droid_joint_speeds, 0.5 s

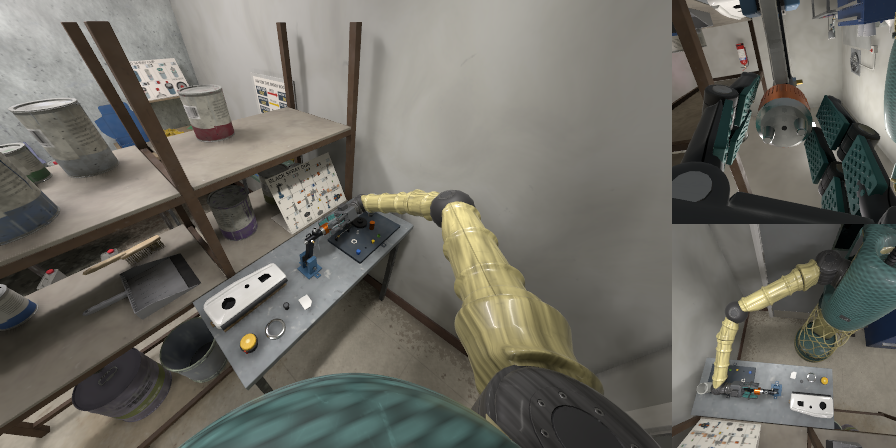R joints 80 36 63 54 8 -100 -96, 799 -221 159, -47 88 0, -79 -42 44, 52. Torso joints 761. Base. Head -19 42. Camera 130 -28 801, 70 -24 -67, -32 -95 0

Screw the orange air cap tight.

[-0.18, 0.05, 0.42, 0.00, -0.28, 0.01, -1.84, 0.54, 0.000, 0.000, 0.000, 0.000, 0.00, 0.00]
